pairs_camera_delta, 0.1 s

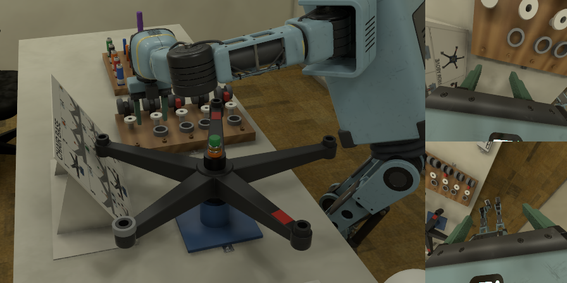R 175 -576 1632, 0 86 52, 51 -44 73, 110. L -169 -66 1481, 1 86 51, 95 -16 25, 61. Base. Camera 803, 0 -86 -52

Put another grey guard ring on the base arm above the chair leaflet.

R: position x=+0 y=+0 z=+0 | L: position x=+7 y=-2 z=+52 rotation rx=+0.3 ry=+0.0 rz=+0.1 | base forward=+0 left=+0 turn_left=+0.0
